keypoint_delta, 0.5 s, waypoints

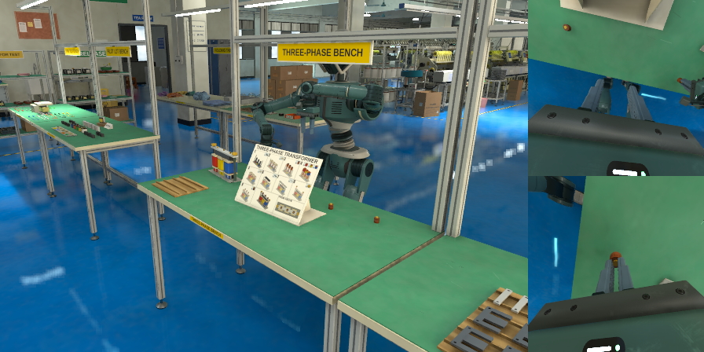R 11 637 2201, 0 100 0, -31 0 -95, 9. L 210 382 1925, 0 100 0, -66 0 75, 43. Base. Camera 1506, 0 30 95, 100 0 0

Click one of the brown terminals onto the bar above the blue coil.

R358380470508501486497501513 L500500500 B500500500
